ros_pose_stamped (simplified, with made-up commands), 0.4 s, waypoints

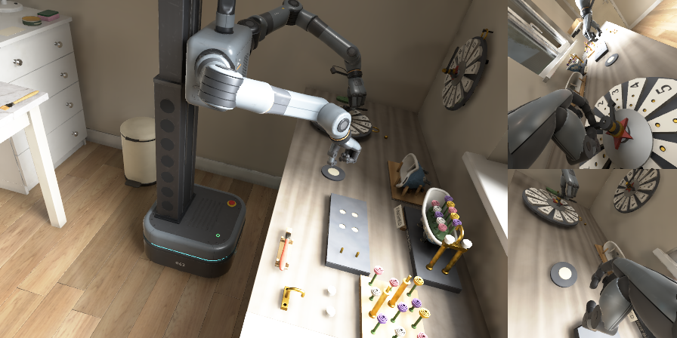R 543 -225 877, 0 -1 -100, 71 70 0, 11, tips 17 27 108, 26 65 109, 6 44 74, -13 40 67. L 597 274 853, 20 -8 -98, -33 93 -14, 0, tips 17 -35 107, 25 -53 108, 6 -45 64, -14 -43 56. Base. Camera 391 -1237 1530, -10 79 -60, 96 23 15
right_pose: {position: {x: 0.5431, y: -0.2247, z: 0.8775}, orientation: {x: 0.386, y: 0.922, z: -0.003, w: 0.002}}
right_gripper: {position: 0.0109}
right_thumb: {thumb_x: 0.0174, thumb_y: 0.0272, thumb_z: 0.1077}
right_index: {index_x: 0.0256, index_y: 0.0654, index_z: 0.1092}
right_middle: {middle_x: 0.0056, middle_y: 0.0439, middle_z: 0.0744}
right_ring: {ring_x: -0.0131, ring_y: 0.0402, ring_z: 0.0667}
left_pose: {position: {x: 0.5974, y: 0.2744, z: 0.8525}, orientation: {x: -0.172, y: 0.979, z: -0.055, w: 0.091}}
left_gripper: {position: 0.0000}
left_thumb: {thumb_x: 0.0174, thumb_y: -0.0345, thumb_z: 0.1069}
left_index: {index_x: 0.0245, index_y: -0.0532, index_z: 0.1082}
left_middle: {middle_x: 0.0056, middle_y: -0.0450, middle_z: 0.0637}
left_ring: {ring_x: -0.0136, ring_y: -0.0430, ring_z: 0.0565}
base: {forward: 0.0000, left: 0.0000, turn_left: 0.000}

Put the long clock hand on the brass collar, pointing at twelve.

right_pose: {position: {x: 0.5429, y: -0.2245, z: 0.8771}, orientation: {x: 0.386, y: 0.922, z: -0.003, w: 0.002}}
right_gripper: {position: 0.0118}
right_thumb: {thumb_x: 0.0172, thumb_y: 0.0266, thumb_z: 0.1075}
right_index: {index_x: 0.0258, index_y: 0.0653, index_z: 0.1092}
right_middle: {middle_x: 0.0056, middle_y: 0.0439, middle_z: 0.0746}
right_ring: {ring_x: -0.0131, ring_y: 0.0401, ring_z: 0.0663}
left_pose: {position: {x: 0.5974, y: 0.2744, z: 0.8505}, orientation: {x: -0.170, y: 0.975, z: -0.096, w: 0.107}}
left_gripper: {position: 0.0003}
left_thumb: {thumb_x: 0.0182, thumb_y: -0.0383, thumb_z: 0.1056}
left_index: {index_x: 0.0245, index_y: -0.0495, index_z: 0.1058}
left_ring: {ring_x: -0.0135, ring_y: -0.0431, ring_z: 0.0565}
base: {forward: 0.0001, left: 0.0000, turn_left: 0.001}
